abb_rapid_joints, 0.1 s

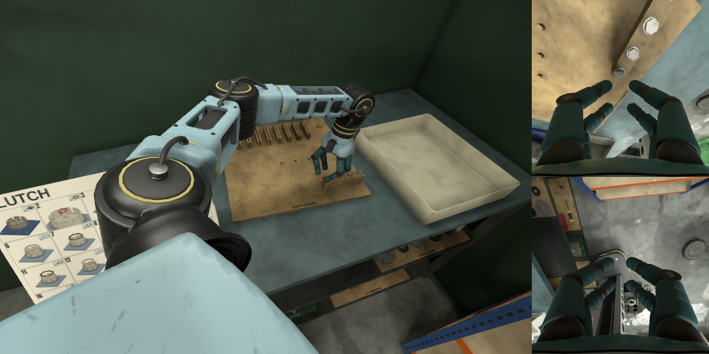R joints 93 64 -82 113 -85 100 -23, 434 -259 274, 0 0 -100, -30 -96 0, 15, tips 19 -16 131, 19 15 131, -19 16 131, -19 -16 131. L joints 71 53 -81 66 -93 89 -67, 505 394 97, -19 -4 -98, 19 -98 0, 21, tips 19 19 131, 19 -19 131, -19 -18 131, -19 18 131. Torso joints 741. Base. Head 58 49. Camera 95 67 639, 34 56 -75, 85 -52 0
T_ROB_R: MoveAbsJ [92.9,63.9,-81.6,113.2,-84.7,99.5,-22.9], vmax, fine, tool0;
T_ROB_R: g_MoveTo 14.7;
T_ROB_R: Set_thumb [18.6,-15.6,130.6];
T_ROB_R: Set_index [18.6,15.4,131.0];
T_ROB_R: Set_middle [-18.6,15.8,130.7];
T_ROB_R: Set_ring [-18.6,-15.6,130.7];
T_ROB_L: MoveAbsJ [71.1,53.5,-81.3,66.1,-93.2,89.5,-66.9], vmax, fine, tool0;
T_ROB_L: g_MoveTo 21.2;
T_ROB_L: Set_thumb [18.8,18.9,131.3];
T_ROB_L: Set_index [18.6,-18.5,131.0];
T_ROB_L: Set_middle [-18.6,-18.0,130.8];
T_ROB_L: Set_ring [-18.6,18.0,130.9];
Set_torso [741.4];
Set_base [0.0,0.0,0.0];
Set_head [58.5,48.7];

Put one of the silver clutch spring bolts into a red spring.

T_ROB_R: Set_thumb [18.6,-15.6,130.4];
T_ROB_R: Set_index [18.6,15.2,130.9];
T_ROB_R: Set_ring [-18.6,-15.3,130.3];
T_ROB_L: MoveAbsJ [69.1,52.2,-81.7,63.9,-93.5,87.0,-67.4], vmax, fine, tool0;
T_ROB_L: g_MoveTo 21.8;
T_ROB_L: Set_thumb [19.1,19.3,131.5];
T_ROB_L: Set_index [18.6,-19.3,131.3];
T_ROB_L: Set_middle [-18.6,-17.7,130.4];
T_ROB_L: Set_ring [-18.6,17.6,130.7];
Set_head [58.4,48.7];
